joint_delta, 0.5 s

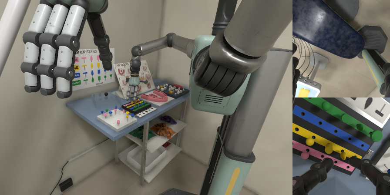R joints 106 56 -119 110 -69 8 44, 479 -296 93, -2 11 -99, -13 99 11, 23, tips 0 -21 145, 23 100 132, 0 19 147, -23 100 131. L joints 16 147 -3 112 -83 57 -165, 319 459 458, 0 0 -100, 0 -100 0, 126, tips 0 76 145, 23 -74 147, 0 -74 147, -23 -74 147. Torso joints 773. Base. Camera 164 676 520, 21 -90 -39, -97 -25 7

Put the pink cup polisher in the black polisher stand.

R451332549420518509621501t500500500i500503497m500500500r500502498 L501501499500499501498500 B500500500
